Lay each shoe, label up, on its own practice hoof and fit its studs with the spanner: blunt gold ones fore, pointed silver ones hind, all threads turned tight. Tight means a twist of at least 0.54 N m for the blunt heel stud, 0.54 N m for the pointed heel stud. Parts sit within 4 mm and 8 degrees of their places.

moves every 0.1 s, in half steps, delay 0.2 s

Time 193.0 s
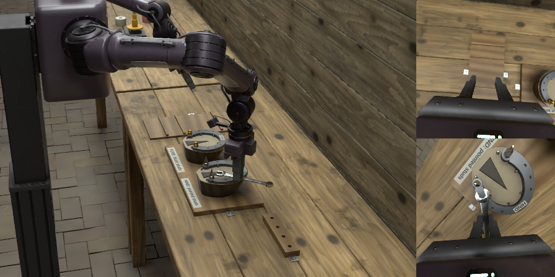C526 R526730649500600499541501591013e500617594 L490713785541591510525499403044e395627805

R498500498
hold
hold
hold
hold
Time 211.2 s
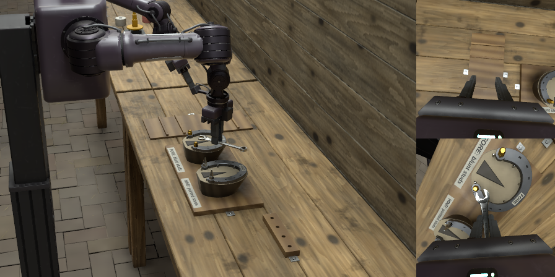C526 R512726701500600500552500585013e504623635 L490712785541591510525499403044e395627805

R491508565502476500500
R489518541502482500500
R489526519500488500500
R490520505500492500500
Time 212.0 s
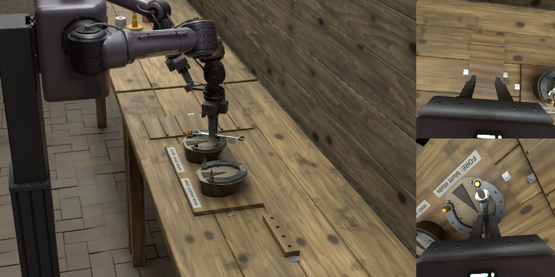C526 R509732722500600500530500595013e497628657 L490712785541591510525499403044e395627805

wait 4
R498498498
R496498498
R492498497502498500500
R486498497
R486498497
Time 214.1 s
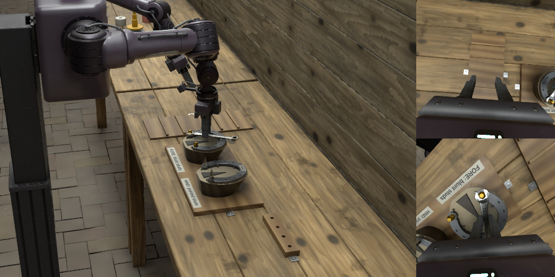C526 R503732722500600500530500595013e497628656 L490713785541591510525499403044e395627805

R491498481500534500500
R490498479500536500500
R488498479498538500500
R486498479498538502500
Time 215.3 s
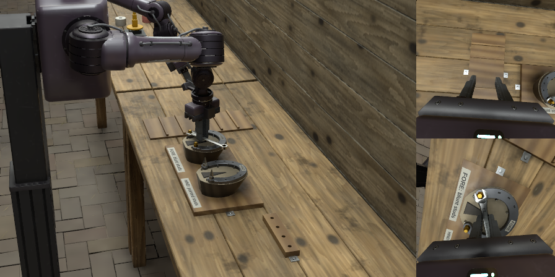C526 R500732717501600501574498567015e501632648 L491713785541591510525499403044e395627805

R495500492498494504500
R498500496498482504500
R500500498498482502500
R500500498498488500500
R500500498
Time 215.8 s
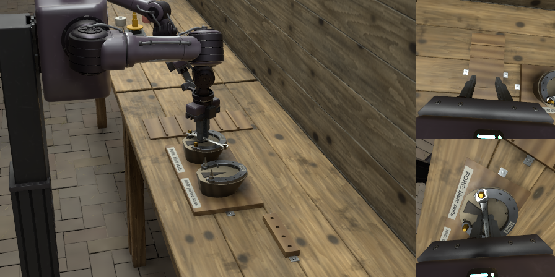C526 R501732717500600501569499573014e500631648 L490712785541591510525499403044e395627805

R500498498500496500500
R504498496
R507498491
R513498489
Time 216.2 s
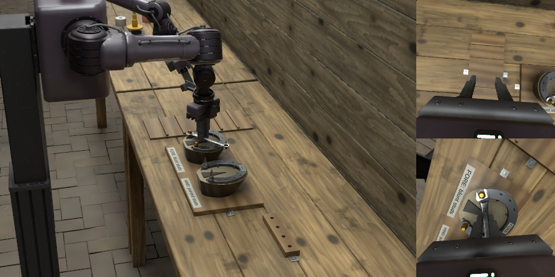C526 R501732717500600500565500576013e500631649 L490713785541591510525499403044e395627805

R519496487
R521488486500502500500
R517478487500504500500
R509460491500506500500
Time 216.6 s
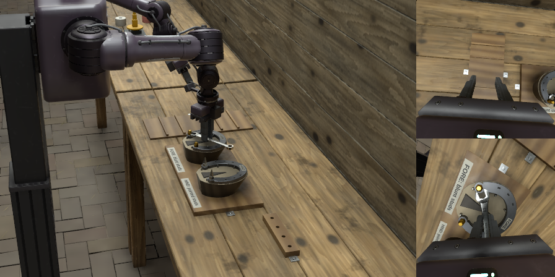C526 R505732715500600500565500576013e501630648 L490713785541591510525499403044e395627805

R501448492500506500500
R502456478500510500500e509470481
R507474455500512500500e510470467 Le506498502
R515488429500512500500e514478443
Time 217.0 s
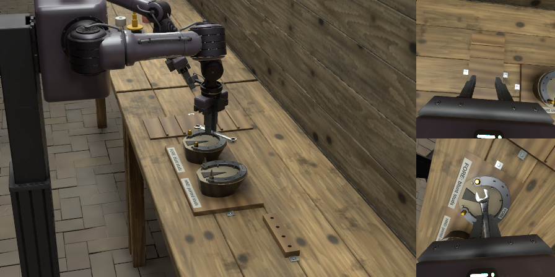C526 R507723713500600500569500572013e502626645 L490713785541591510525499403044e395627805

R519496408500514500500
R520498396500514500500
R522498392500514500500
R522500392500514500500
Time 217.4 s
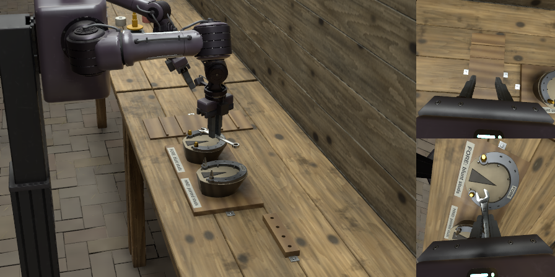C526 R510721697500600500576500565013e505621631 L490713785541591510525499403044e395628805

R522500394500514500500
R522500392500512500500
R522498392498512500500
R522498392498514500500
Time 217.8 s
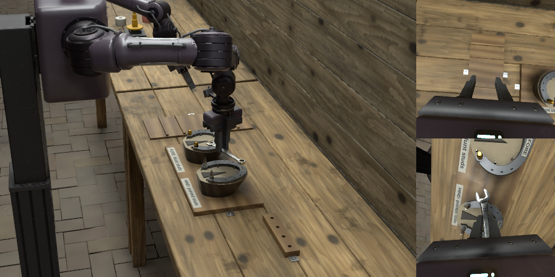C526 R516721673500600501583499556013e505620609 L490712785541591510525499403044e395628805

R522500392500514500500
R522500392500514500500
R522498392500514500500
R522498394500514500500
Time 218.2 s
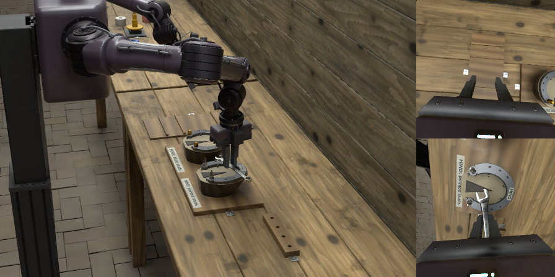C526 R520721653500600500587500549013e498619589 L490713785541591510525499403044e395628805

R522500394500514500500
R522500392500514500500
R522498394500514500500
R522500394498514500500
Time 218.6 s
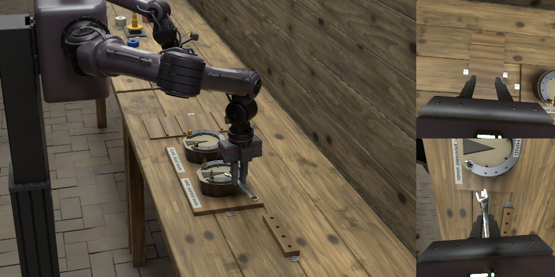C526 R526721626500600501593500538013e488620573 L490712784541591510525499403044e395628805

R522506394498512500500
R522516396500512500500
R521528400500514500500e483506485
R519542406500514498500e494506496
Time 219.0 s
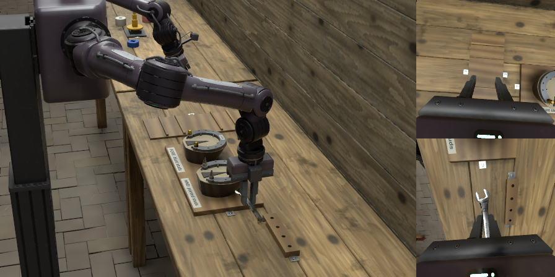C526 R531722602500600500596500528013e478622563 L490712784541591510525499403044e395628805

R520554412498514498500
R516566421498514498500
R515572429500514500500
R510572447500512500500
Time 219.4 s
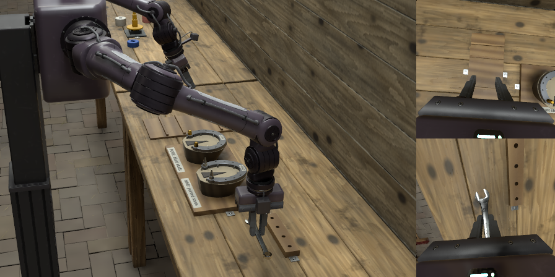C526 R536733582500600500598500518013e476624561 L490712784541591510525499403044e395627805

R506566468500510498500
R503552488500506498500
R500534498
R498518502
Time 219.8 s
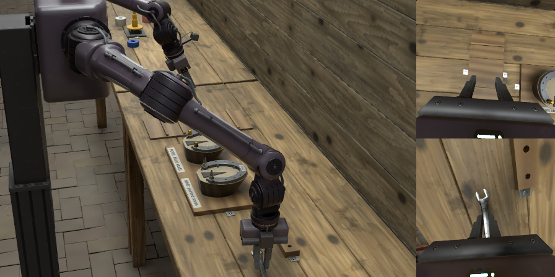C526 R538749571500600501600500509013e480630565 L491712784541591510525499403044e395627805

R496508500
R496504500
hold
hold
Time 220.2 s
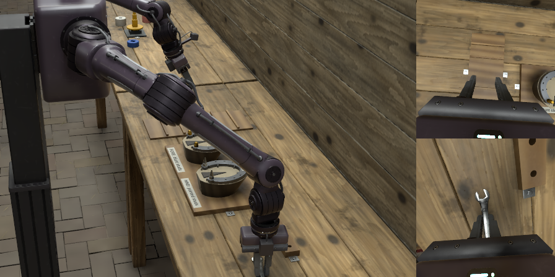C526 R539753572500600501600500509014e482633567 L490712784541590510525499403044e395627805

R496506500500500500521
hold
hold
hold
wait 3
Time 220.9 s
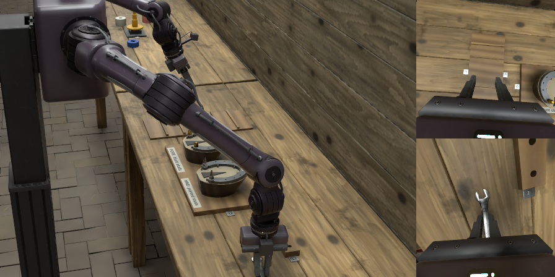C526 R539753572500600501600500509013e482633567 L490712784541591510525499403044e395627805

hold
hold
hold
R486498499
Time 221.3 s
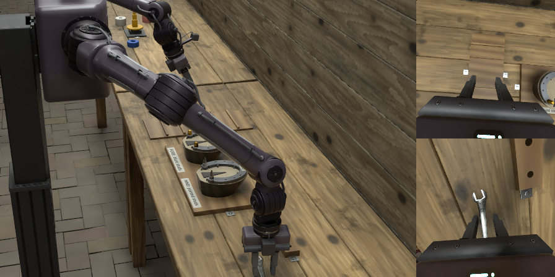C526 R540753572501600500600499509033e482633567 L491713784541591510525499403044e395627805

R488488499
R496466500498502496500
R496442502495502490500
R494428502495500486500
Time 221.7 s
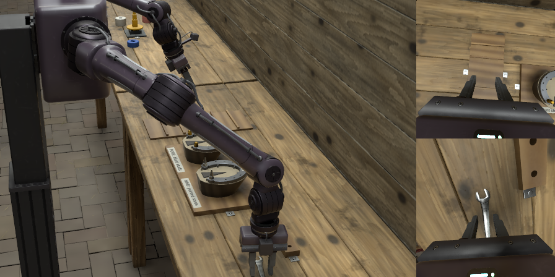C526 R538752571500600500600500509034e481632566 L490712784541591510525499403044e395627805

R490422503493500484500
R488420505491500483500
R488424505491500481500
R492436503491500481500
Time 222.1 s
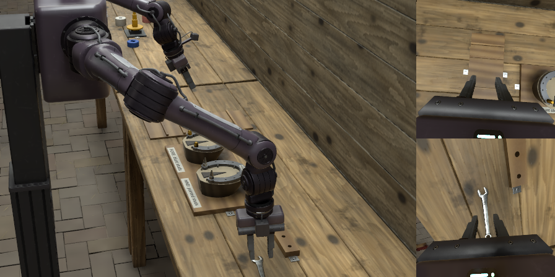C526 R538737572510599496599491509034e471626558 L490712784541591510525499403044e395627805

R496450500491500481500
R498466500493500480500
R498480500493500482500
R500488500493500486500
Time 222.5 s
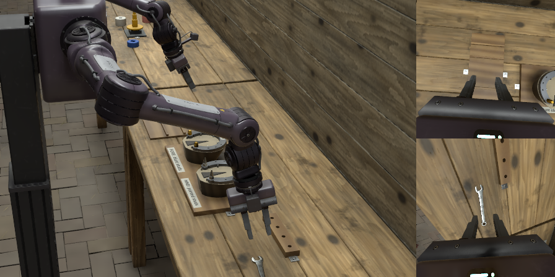C526 R536723572525596489597476510034e457626551 L490712784541591510525499403044e395627805

hold
R498498500500500498500
hold
hold
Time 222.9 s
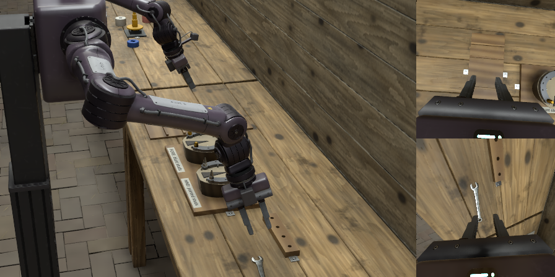C526 R536720572534593484594468511034e452627549 L490712784541591510525499403044e395627805

hold
hold
R498500502
hold
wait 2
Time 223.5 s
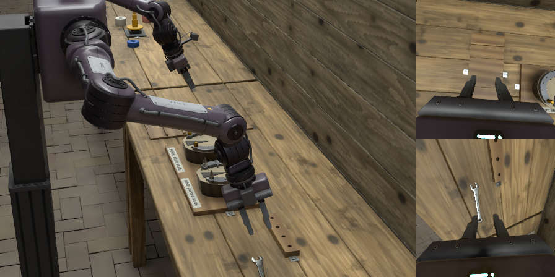C526 R536720573534593485594468511034e452627549 L490712784541591510525499403044e395627805

hold
hold
hold
hold
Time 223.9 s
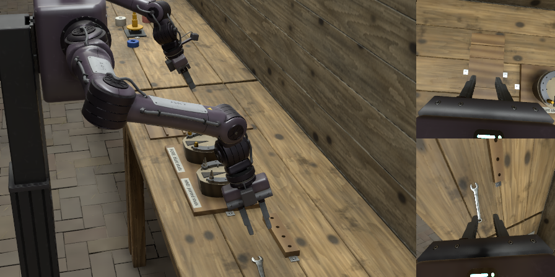C526 R536720573534593485594468511034e452627549 L490712784541591510525499403044e395627805

hold
hold
hold
hold
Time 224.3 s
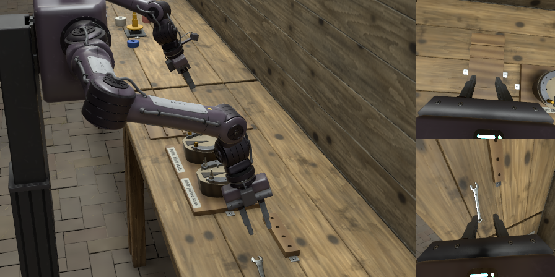C526 R536720573534593485594468511034e452627549 L490712784541591510525499403044e395627805

done
